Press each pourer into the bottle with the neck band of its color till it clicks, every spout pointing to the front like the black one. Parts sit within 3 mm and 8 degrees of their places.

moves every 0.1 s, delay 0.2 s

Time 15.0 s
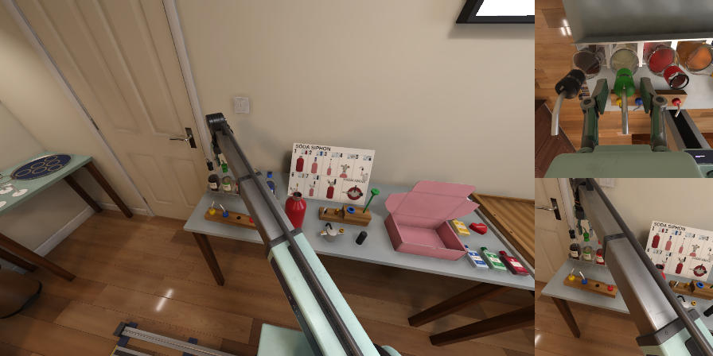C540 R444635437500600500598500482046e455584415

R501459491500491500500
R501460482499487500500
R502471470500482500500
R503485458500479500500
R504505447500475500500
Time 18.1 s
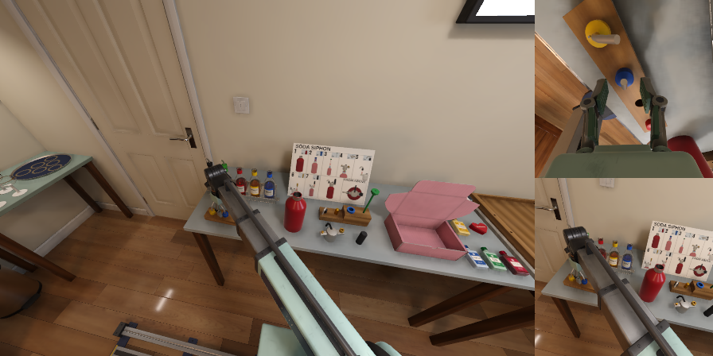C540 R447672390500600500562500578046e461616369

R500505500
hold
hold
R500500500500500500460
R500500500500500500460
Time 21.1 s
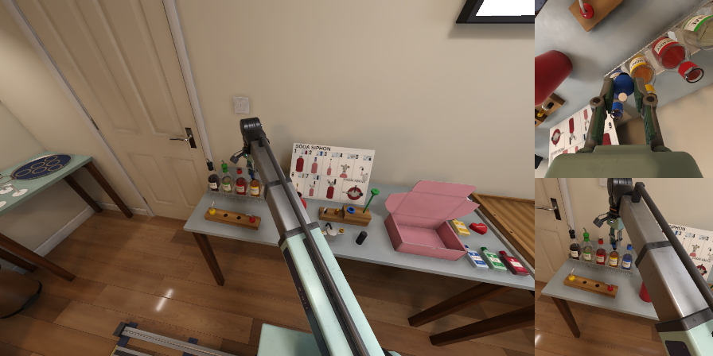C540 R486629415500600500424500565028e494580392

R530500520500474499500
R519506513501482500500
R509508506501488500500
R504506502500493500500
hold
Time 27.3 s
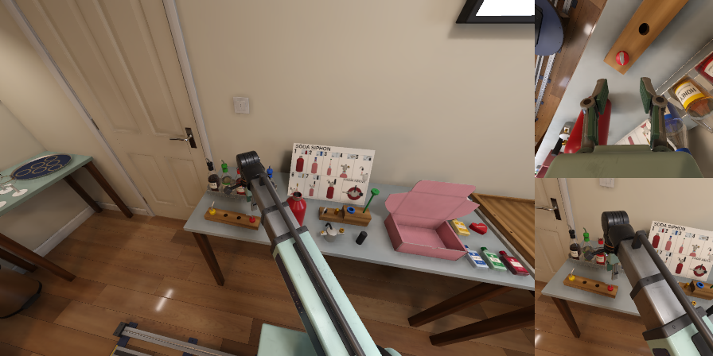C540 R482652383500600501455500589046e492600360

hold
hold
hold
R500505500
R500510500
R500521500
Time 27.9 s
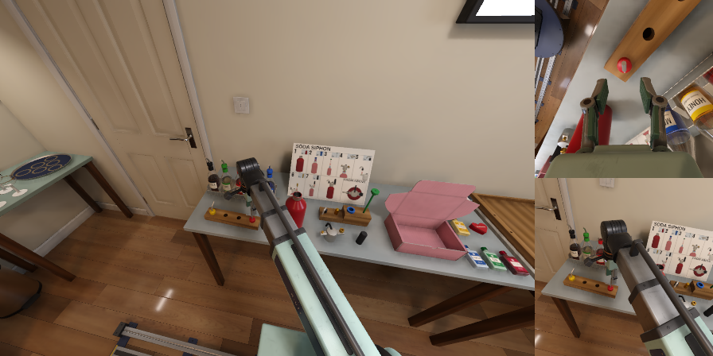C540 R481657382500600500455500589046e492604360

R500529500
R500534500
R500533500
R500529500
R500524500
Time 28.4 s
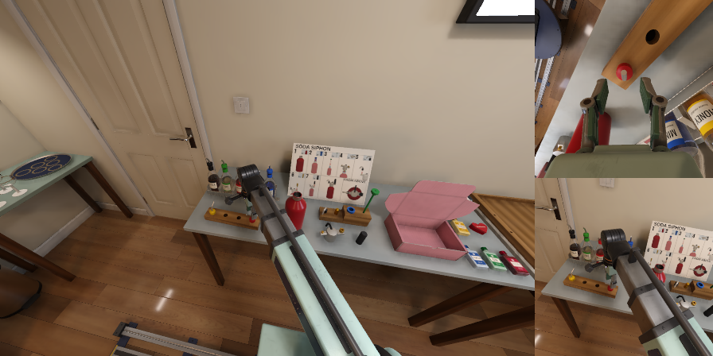C540 R481666382500600500455500589046e492612359

R500517500
R500511500
hold
R500502500
hold
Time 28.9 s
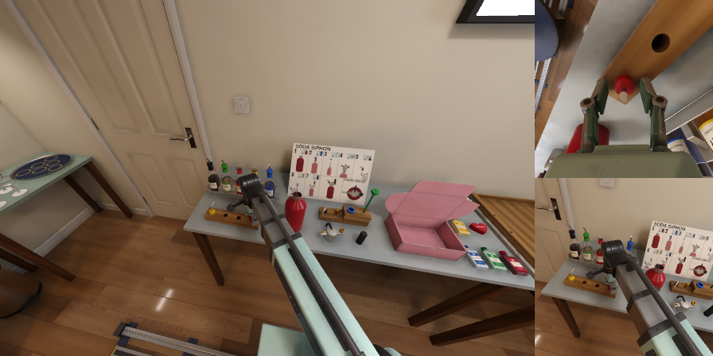C540 R481676382500600500455500589046e492620359

R500500500500500500460
R500500500500500500460
R500500500500500500460
R500500500500500500460
R500500500500500500471
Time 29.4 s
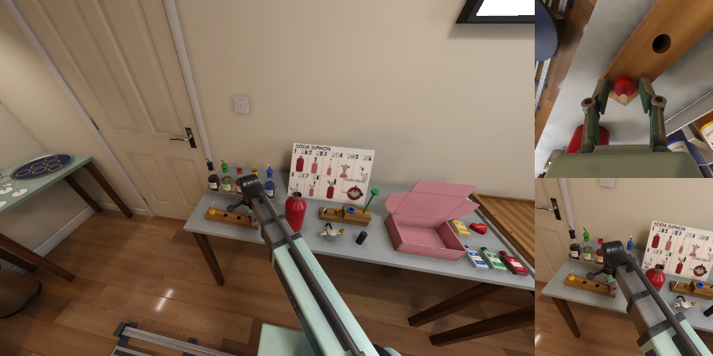C540 R481676382500600500455500589037e492621359

hold
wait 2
R500494500
R500486500
R500473501500498500500
R499460503500494500500
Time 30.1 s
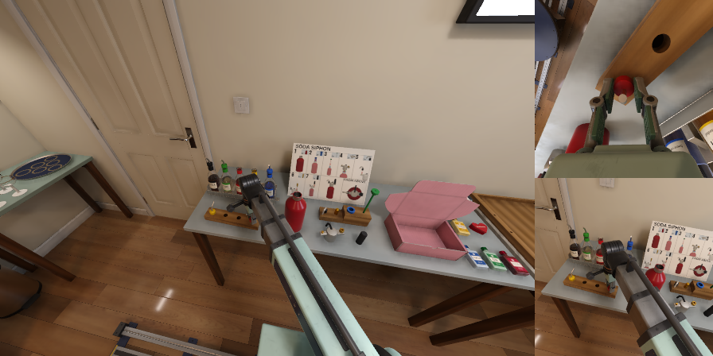C540 R481675382500600500455500589028e492620359

R496448512500486500500
R493441521500478500500
R488439533500471500500
R485440542500467500500
R482444549500465500500
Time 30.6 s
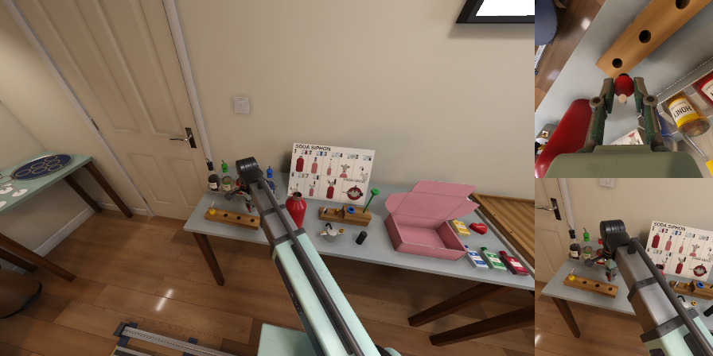C540 R480655386500600500439500579028e491605363

R481448554500464500500
R480453558500465500500
R479458560500467500500
R479465560500474500500
R480474557500482500500
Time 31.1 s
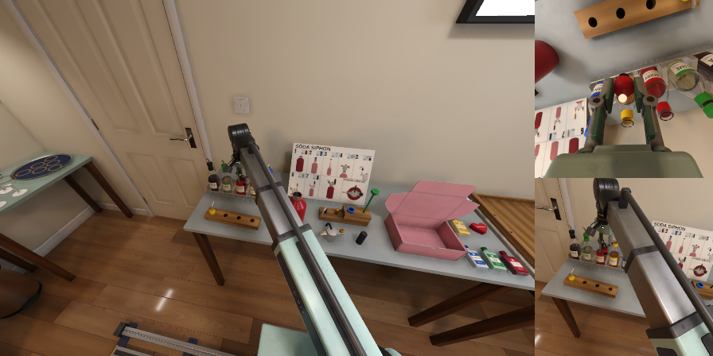C540 R472632409500600500408500538028e483584384

R482487550
R486498540501496500500
R491507526
R495510514
R498508505
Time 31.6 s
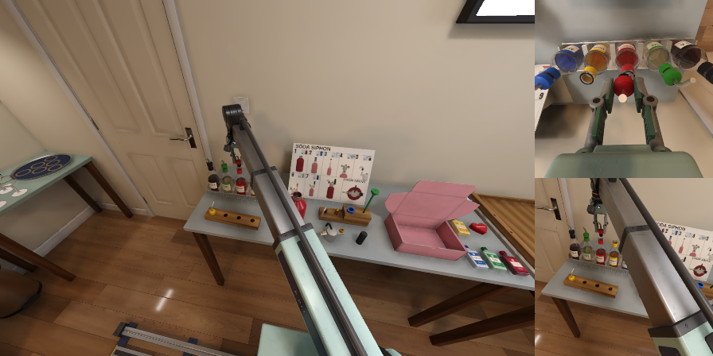C540 R465624429500600499402500519028e474574408

R499504501
hold
hold
R500504499
R500507499
R500510499
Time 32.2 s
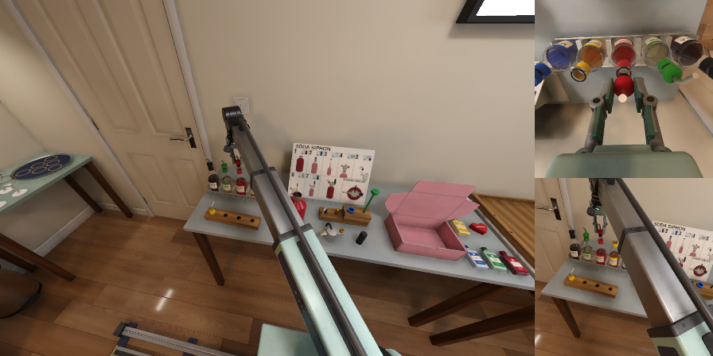C540 R463627433500600500402500518028e473577411

R500512500
R500513500
R500514500
R500513500
R500512500
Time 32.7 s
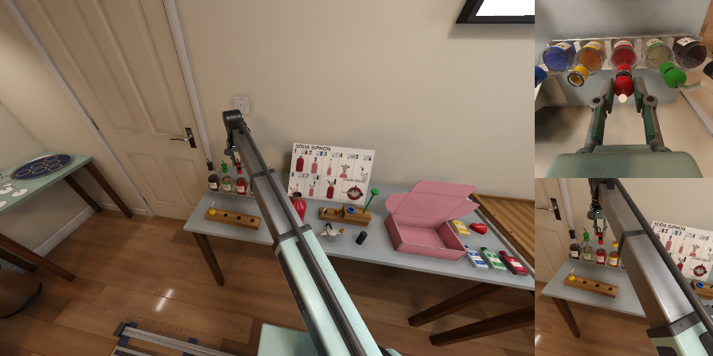C540 R463631433500600500402500518028e473580410

R500512500
R500512500
R500513500
R500516500
R500516500
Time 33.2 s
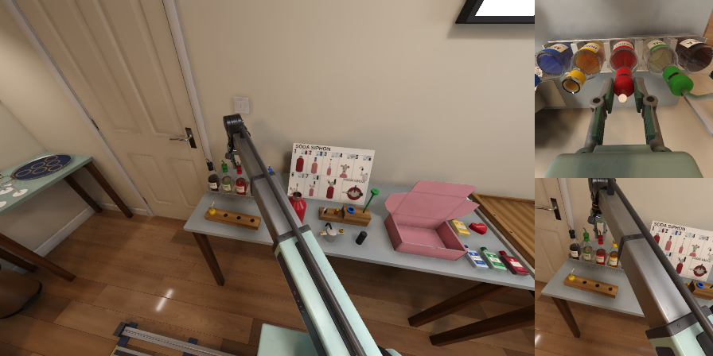C540 R463635433500600501402500518028e473584411

hold
hold
R500510500
R500505500
R500501500
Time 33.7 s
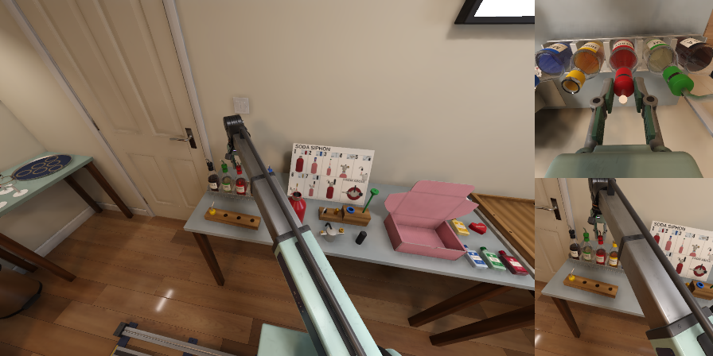C540 R463636433500600501402500518028e473585411

R500499500
R500498500
hold
hold
R500499500499500500518
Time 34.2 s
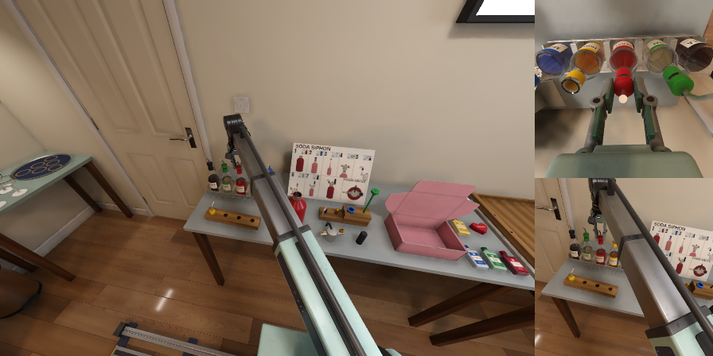C540 R463635433500600500402500518028e473584410

R500500500
R500501500500500500500
hold
hold
hold
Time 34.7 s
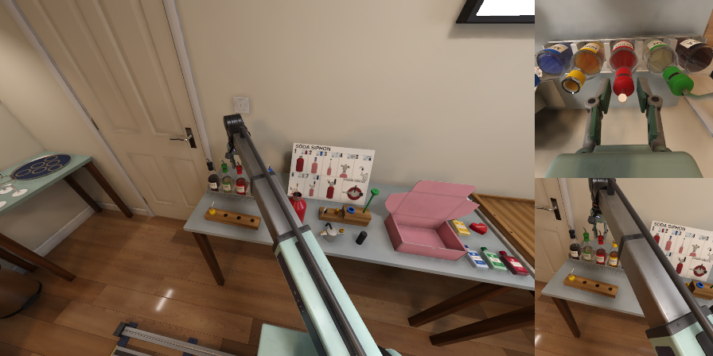C540 R463635433500600500402500518046e473584410

hold
hold
hold
R500494499
R500487499
R499473498500501500500
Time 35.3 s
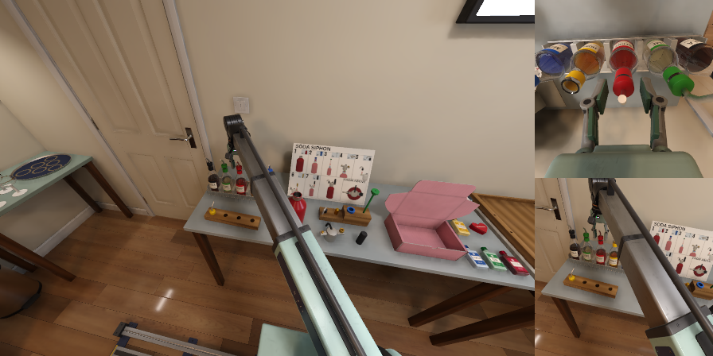C540 R463635433500600500402500518046e473584410

R497461497500502500500
R492452492500505500500
R487451485500507500500
R481462477500508500500
R475478470500509500500
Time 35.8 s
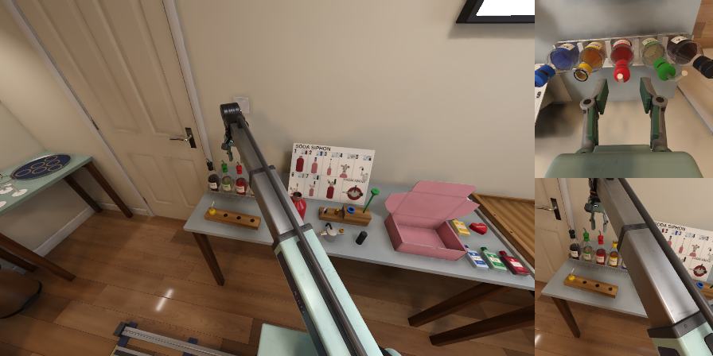C540 R462623431500600500402500521046e472573409

R469501463499510500500
R464520457499512500500
R463537456499513500500
R464547457500513500500
R466553460500513500500
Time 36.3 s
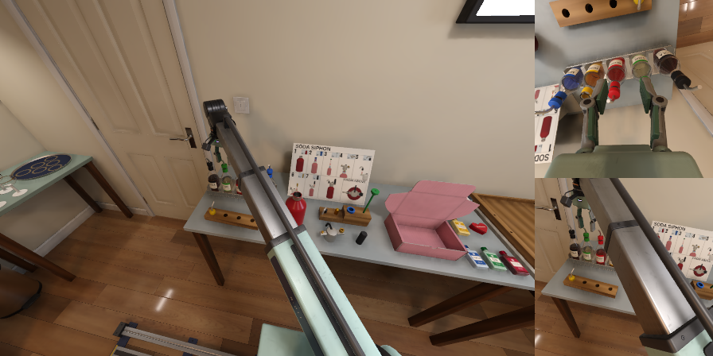C540 R449618416500600500407500536046e462567397

R469556463500513500500
R472557467500510500500
R476556471500507501500
R481549477
R486542484
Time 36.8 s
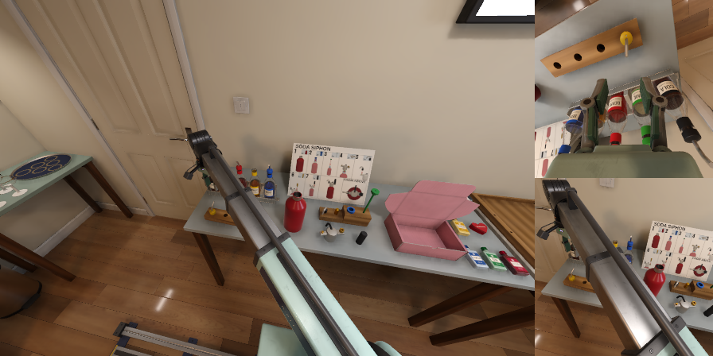C540 R435641399501600500415501553046e450587381

R492530491
R496520495500500500500
R498511498
hold
R500501500
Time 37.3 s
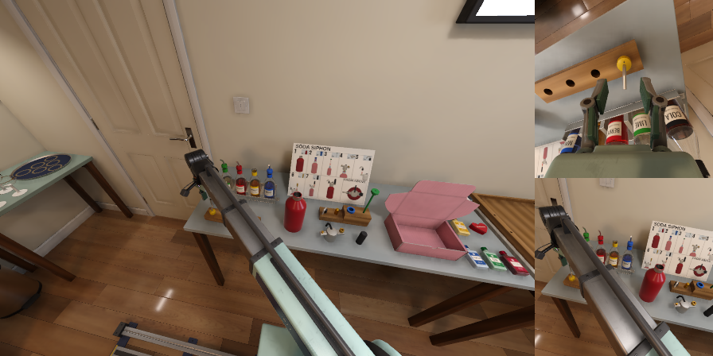C540 R430656394500600500416500554046e446602374

hold
hold
R500504500
R500510500
R500521500
R500529500
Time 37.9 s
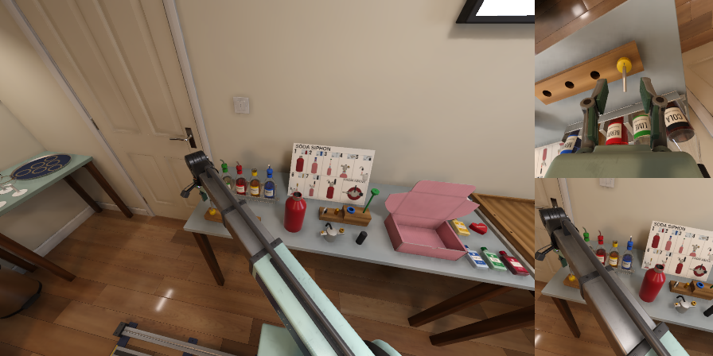C540 R430658394500600500416500554046e446604374

R500534500
R500533500
R500529500
R500524500
R500517500
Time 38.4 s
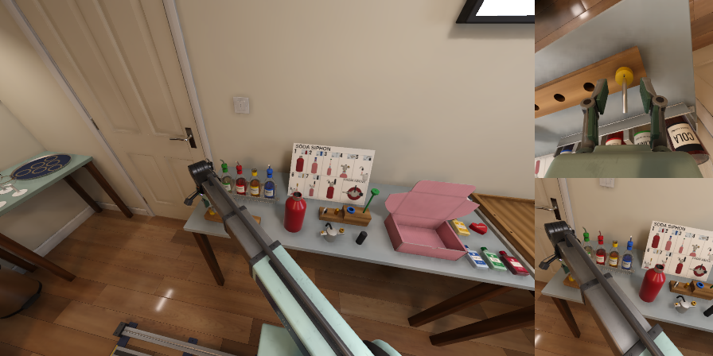C540 R430669394500600500416500554046e446614374

R500511500
R500505500
hold
hold
R500500500500500500460
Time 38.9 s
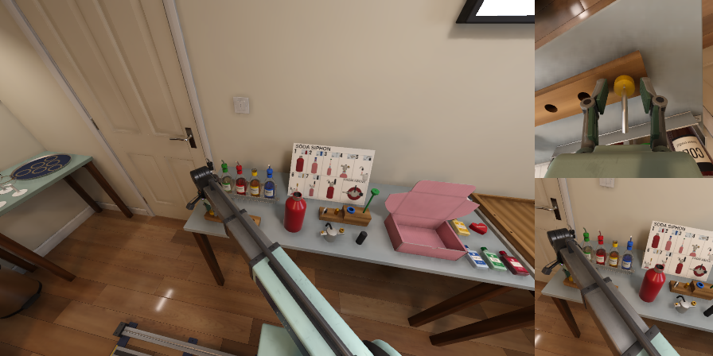C540 R430676394500600500416500554046e446620374

R500500500500500500460
R500500500500500500460
hold
R500500500500500500467
hold
hold
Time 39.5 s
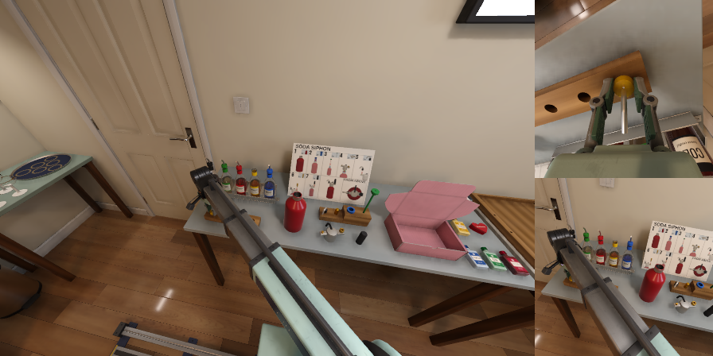C540 R430676394500600500416500554028e446620374

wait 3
R500496500500503500500
R500491500500508500500
R500481500500516500500
R501470500500524500500
R505458503500534500500
R512449508500542500500
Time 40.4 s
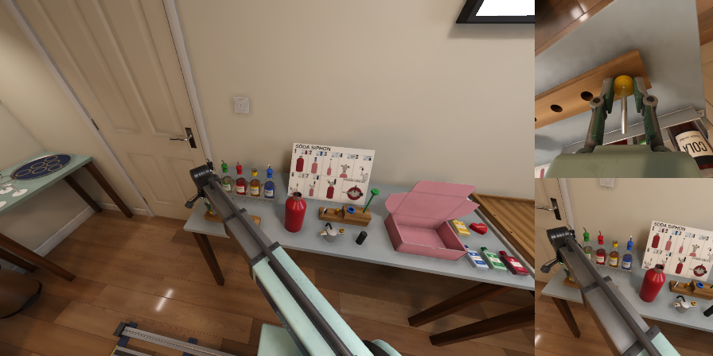C540 R430673394500600500421500561028e446618374

R521443515500550500500
R529442520500555500500
R536444524500559500500
R541446527500560500500
R545450530499560500500
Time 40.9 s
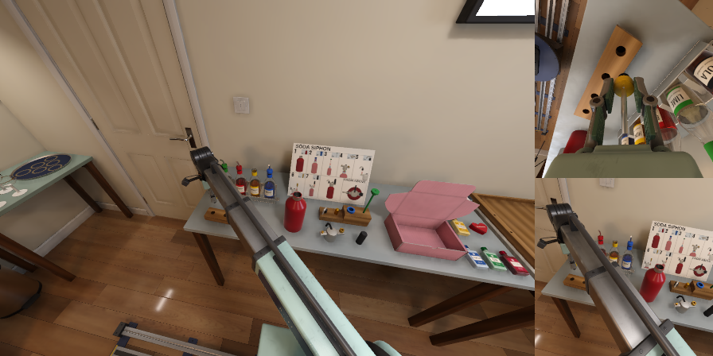C540 R437652398500600500473500596028e451599378

R547453532499560500500
R549457534500560500500
R551461534500559499500
R553467535500558499500
R552475535500556499500
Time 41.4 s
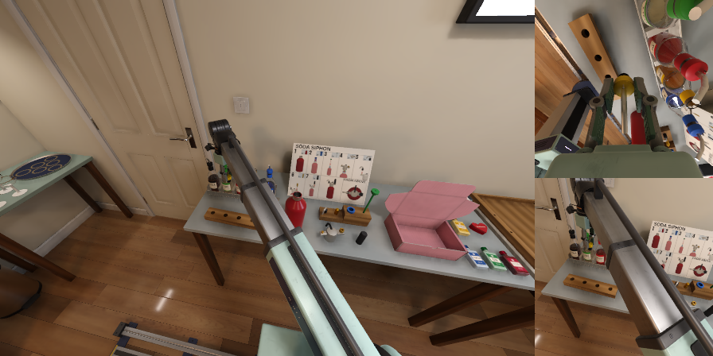C540 R454632409499600500552501586028e468580390

R549486533500551500500
R542498529500544500500
R531511521500536500500
R520519514500528499500
R510519506500520499500
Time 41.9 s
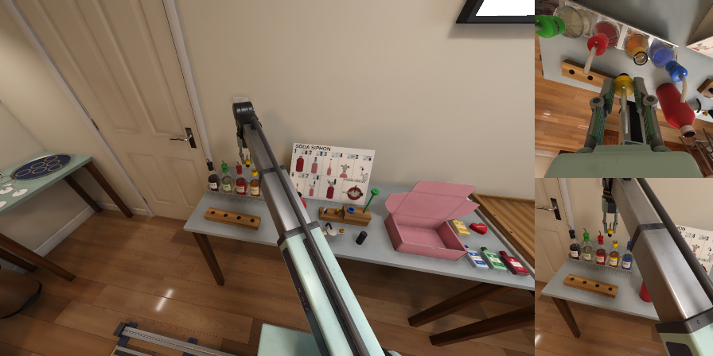C540 R477620426500600500599500513028e486571403

R505514503500513500500
R502507501501507500500
R500503500
R499501500500501500500
hold
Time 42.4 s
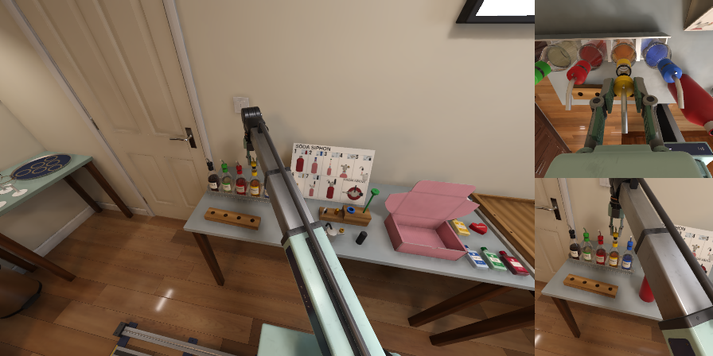C540 R483627429500600500599500483028e491577407

R500500500
hold
R500501500
R500503502500499500500
R500504502
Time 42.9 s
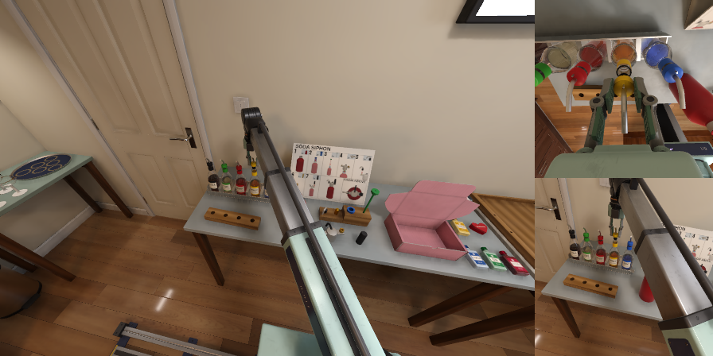C540 R483627429500600500598500482028e491577407

R500505502
R500506501
R500509500
R500511500
R500513500
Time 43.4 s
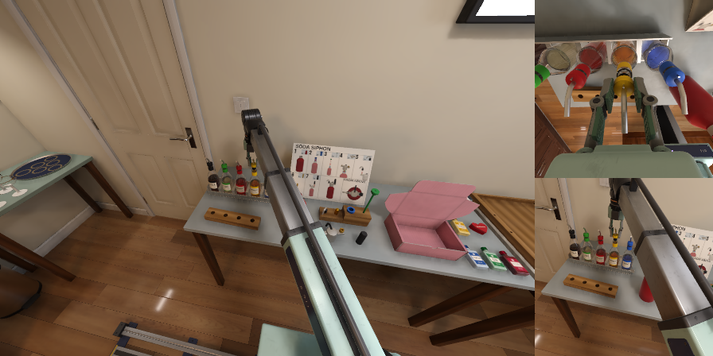C540 R483629430500600500598500483028e491578407

R500513500
R500513500
R500512500
R500512500
R500511500
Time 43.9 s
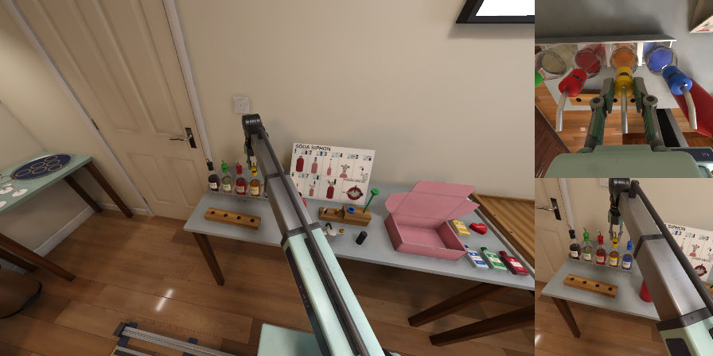C540 R483634430500600500598500483028e491583407

R500515500
R500516500
hold
hold
R500510500
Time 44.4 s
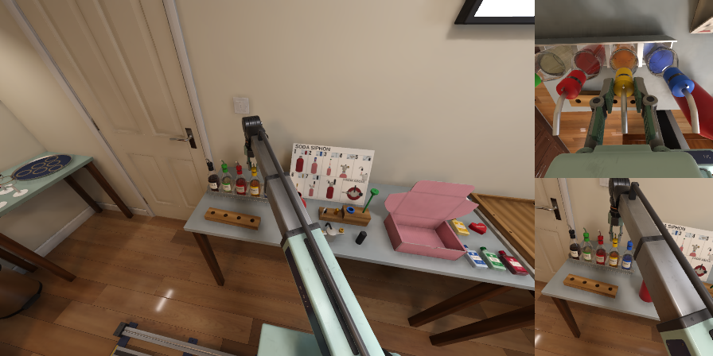C540 R483635430500600500598500483028e490585408

R500505500
R500501500
R500499500
R500498500
hold
hold
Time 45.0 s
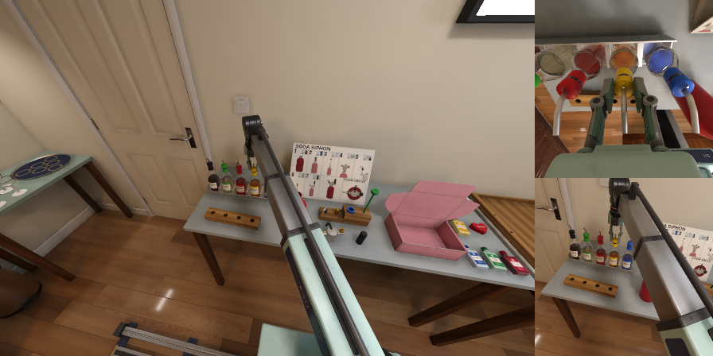C540 R483635430500600500598500483028e491584407

R500499500500500500518
R500500500
R500501500
hold
hold
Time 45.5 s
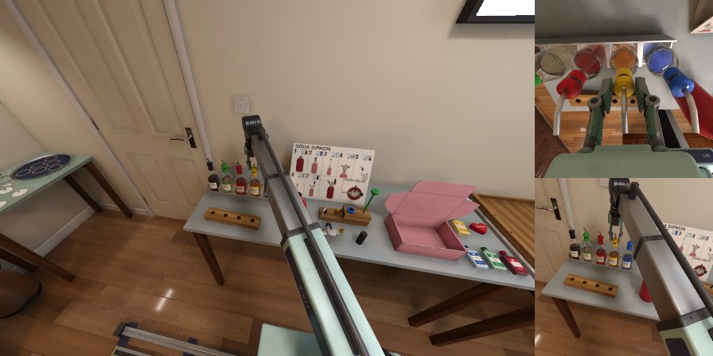C540 R483635430500600500598500483041e491584407

hold
R500500500
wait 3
R500496500
R500491500
R500481500
